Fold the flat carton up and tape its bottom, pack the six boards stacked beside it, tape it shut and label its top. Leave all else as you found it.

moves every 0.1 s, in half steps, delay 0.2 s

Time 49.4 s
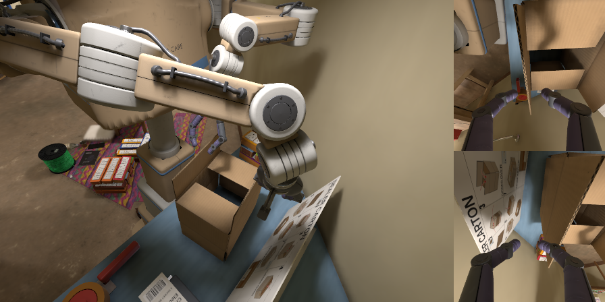C544 R535601326523590537414500552030t500476646i500523646e464526320 L486600362477590463585500447039t500528646i500472647e546530415

hold
hold
R492496504
R490496505 L497498501
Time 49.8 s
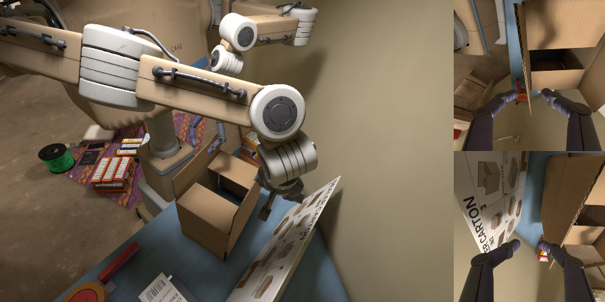C544 R535601326523590537415501552030t500476646i500523646e464527320 L486599362477590463585500447039t500528646i500472647e546530416

hold
hold
hold
R492506506503500499500 L500506500497498501500
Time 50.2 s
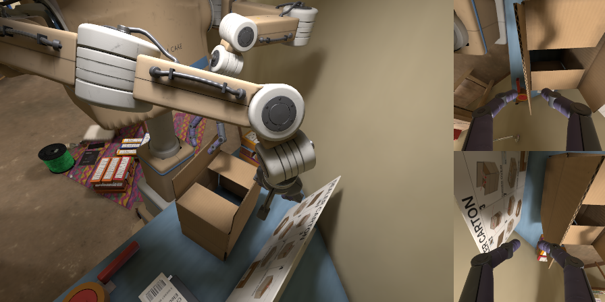C544 R535601326523590537415501552030t500476646i500523646e463526319 L486600362477590463585500447039t500528646i500472647e546530416

R491516510 L504516495
R485524514503500499500 L511524491496500501500
R475526519504500499500 L517526487496500501500
R460522525504500499500 L522522484497500501500
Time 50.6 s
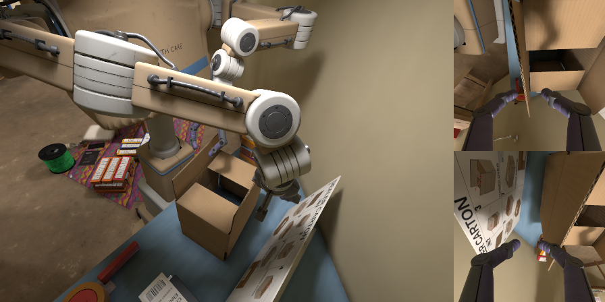C544 R534603327524589538415500552030t500476646i500523646e463527317 L487602361476589462585500448039t500528646i500472647e547532416

R449516530 L526516483497500501500
R440516531i500502501 L530510486
R439522527 L530508491
R441532521i500506502 L535514495i500506499
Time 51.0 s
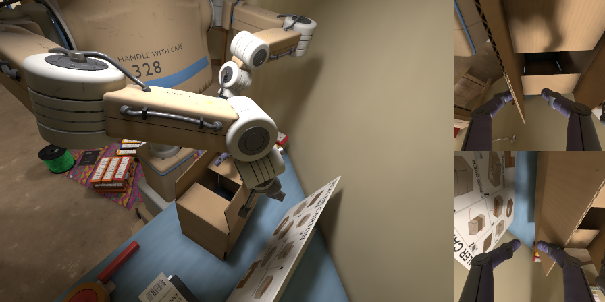C544 R526608332524588540415500552026t500476646i500519645e455530307 L493607357475588460585500448043t500528646i500468647e549537419

R443540513500500500500i500509502 L540522498i500509499
R452542506i500510502 L544530501i500512499
R462542500i500511502 L544540501i500514499
R472538497i500513503 L537548501i500515498
